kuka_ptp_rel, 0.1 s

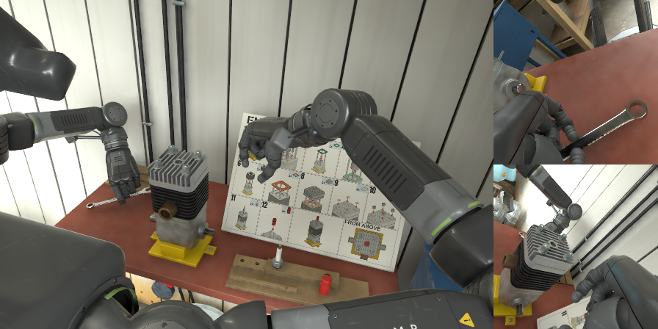R joints 120 69 -89 114 118 -55 -16, 455 -185 271, 13 23 -96, 48 84 26, 17, tips 15 25 124, 15 69 125, 7 43 74, -10 41 66, -21 40 59. L joints 94 27 -98 49 128 -96 -123, 560 196 22, 5 -7 -100, 78 62 0, 2, tips 17 -34 107, 19 -58 108, 7 -45 63, -10 -42 56, -22 -41 51. Torso joints 187. Base. Camera -108 -326 633, 82 23 -52, 30 -95 5

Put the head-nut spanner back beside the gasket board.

R: GRIP(16.2)
L: PTP_REL {A1 -0.04, A2 -0.20, A3 0.07, A4 -0.20, A5 0.08, A6 0.23, A7 0.45}
L: GRIP(0.0)
